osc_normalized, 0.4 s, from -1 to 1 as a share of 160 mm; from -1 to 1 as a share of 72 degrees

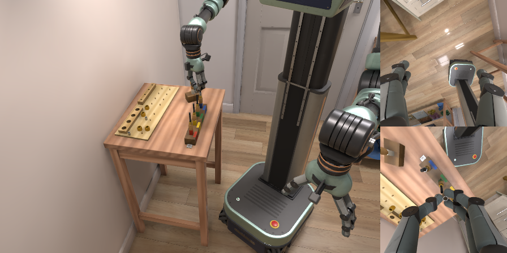R 232 -317 188, 1 7 -100, 10 99 7, 1, tips 0 -10 146, 12 9 146, -12 8 147. L 524 334 269, 0 0 -100, 0 -100 0, 126, tips 0 75 145, 12 -74 147, -12 -74 147. Base. Camera 972 410 850, -52 -56 -65, -69 72 -6

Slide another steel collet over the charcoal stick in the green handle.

[-0.001, -0.029, -0.063, -0.007, 0.002, -0.001, 1.00, 0.000, 0.000, 0.000, 0.000, 0.000, 0.000, 0.000, 0.000, 0.000, 0.000, 0.000, 0.000, 0.000, 0.000, 0.000, -1.00, 0.000, 0.000, 0.000, 0.000, 0.000, 0.000, 0.000, 0.000, 0.000, 0.000, 0.000, 0.000]
